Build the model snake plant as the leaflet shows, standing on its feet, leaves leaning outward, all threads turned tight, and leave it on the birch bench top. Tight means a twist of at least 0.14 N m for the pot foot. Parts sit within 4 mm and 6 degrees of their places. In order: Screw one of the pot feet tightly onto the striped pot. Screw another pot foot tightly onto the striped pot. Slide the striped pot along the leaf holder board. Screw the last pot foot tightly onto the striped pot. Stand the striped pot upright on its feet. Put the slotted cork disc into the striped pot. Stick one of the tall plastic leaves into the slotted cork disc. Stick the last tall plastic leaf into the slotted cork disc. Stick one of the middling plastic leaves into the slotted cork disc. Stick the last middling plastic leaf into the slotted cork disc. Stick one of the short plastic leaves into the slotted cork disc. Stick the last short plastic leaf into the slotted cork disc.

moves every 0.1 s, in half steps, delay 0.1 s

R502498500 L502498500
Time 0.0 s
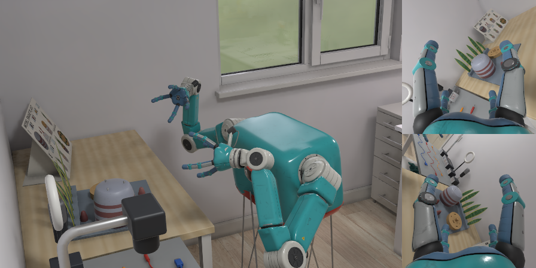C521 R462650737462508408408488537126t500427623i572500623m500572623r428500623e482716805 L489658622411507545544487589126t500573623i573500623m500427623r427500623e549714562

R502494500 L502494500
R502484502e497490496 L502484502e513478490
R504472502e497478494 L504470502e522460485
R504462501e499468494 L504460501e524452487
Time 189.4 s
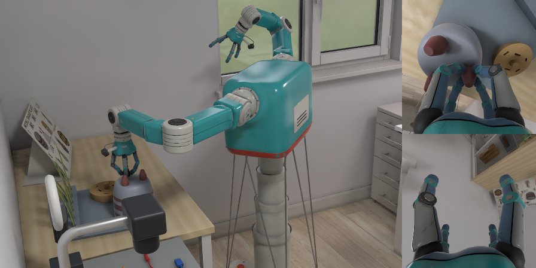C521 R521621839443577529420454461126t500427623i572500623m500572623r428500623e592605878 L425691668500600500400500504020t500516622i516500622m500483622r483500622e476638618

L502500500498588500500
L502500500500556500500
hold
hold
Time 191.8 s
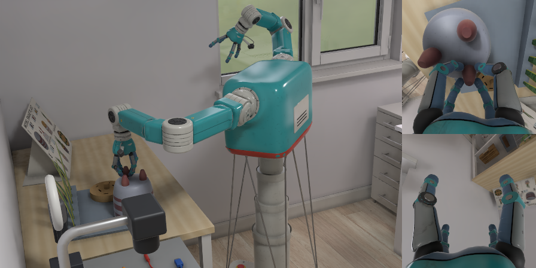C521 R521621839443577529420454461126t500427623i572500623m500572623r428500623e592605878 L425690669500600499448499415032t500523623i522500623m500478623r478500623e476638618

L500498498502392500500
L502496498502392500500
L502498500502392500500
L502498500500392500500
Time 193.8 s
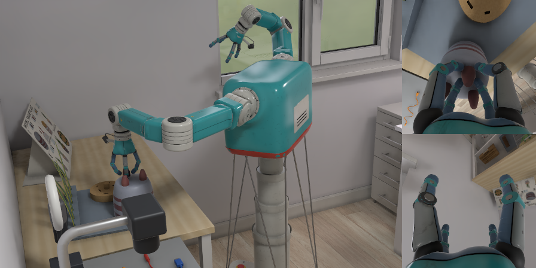C521 R521621839443577529420454461126t500427623i572500623m500572623r428500623e592605878 L425690669500600499475501597032t500523623i522500623m500478623r478500623e476637618

hold
L502498500500500500500
hold
hold
Lt500496500i494500499m500504500r504500500
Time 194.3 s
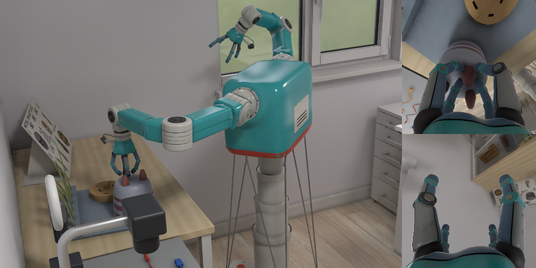C521 R521621839443577529420454461126t500427623i572500623m500572623r428500623e592605878 L424690669500600499473501596032t500523623i522500623m500478623r478500623e476637618

Li494500499
Lt500496500i495500500m500504500r504500500
Lt500496500i501500500m500499500r505500500
Lt500496500i501500500m500499500r505500500
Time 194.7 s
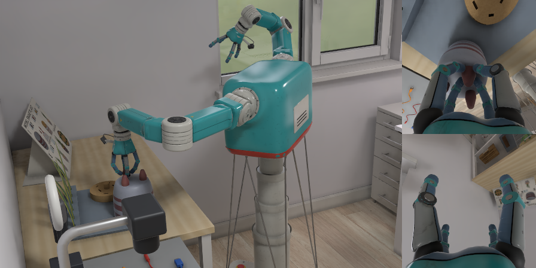C521 R521621839443577529420454461126t500427623i572500623m500572623r428500623e592605878 L424690669500600499473501596025t500518623i519500624m500480623r481500623e476637618

Lt500496501r500500499
L500500498t500497499i492500497m500507498r506500497
L500502498t500491495i482500492m500517493r516500492
Lt500486491i477500487m500523488r523500487
L502502500t500489493i482500491m500517491r518500490
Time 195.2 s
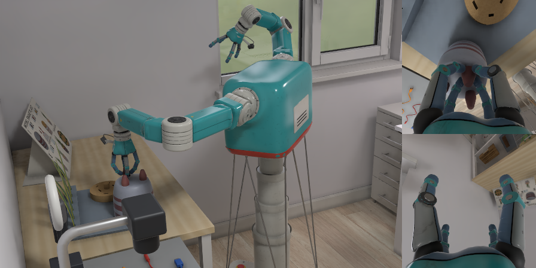C521 R521621839443577529420454461126t500427623i572500623m500572623r428500623e592605878 L424690669500600499473501596021t500516623i517500623m500482623r483500623e476637618

Lm500516492r518500491
Lt500489494i482500491m500517491r518500490
L500502500t500487493i479500489m500520490r521500489
Lt500485492i477500487m500522488r523500487
Lt500485491i476500486m500523487r524500486
hold
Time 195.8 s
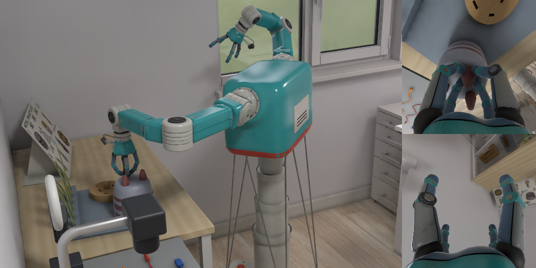C521 R521621839443577529420454461126t500427623i572500623m500572623r428500623e592605878 L424691669500600499473501596020t500515622i517500622m500482622r484500622e476637618

L502500498500522500500m499523487
L502500498500558500500
L500502500500584500500
L500502500500594500500
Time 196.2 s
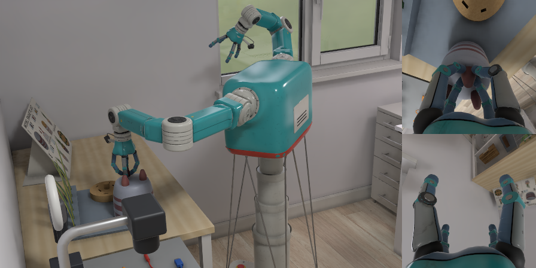C521 R521621839443577529420454461126t500427623i572500623m500572623r428500623e592605878 L425691669500600499510501600020t500515622i517500622m500482622r484500622e476637618

L500500500500596498500
L500500500498596498500
L500502500498594500500
L500500500500594500500i477501487m499523487r524501486
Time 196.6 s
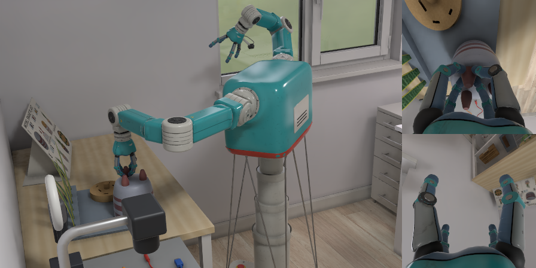C521 R521621839443577529420454461126t500427623i572500623m500572623r428500623e592605878 L425691669500600499572501569020t500515622i517500622m500482622r484500622e476637618

L500500500500594498500
L498500500500596498500i477501487m499523487r524501486
L498500500500596500500i477501487m499523487r524501486
L500500500500594500500i477501487m498523487r524501486
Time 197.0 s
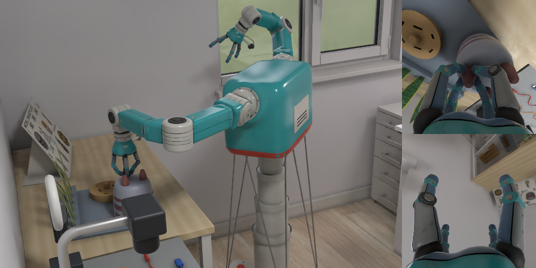C521 R521621839443577529420454461126t500427623i572500623m500572623r428500623e592605878 L425691668500600500600500505020t500516622i517500622m500483622r484500622e476637618

L498500502498594500500i477502487m498523487r524501486
L498500502498596500500i477502487m498523487r524502486
L500500502500596500500i477502487m498522487r524502486
L500502502500594500500i477502487m498522487r524502486
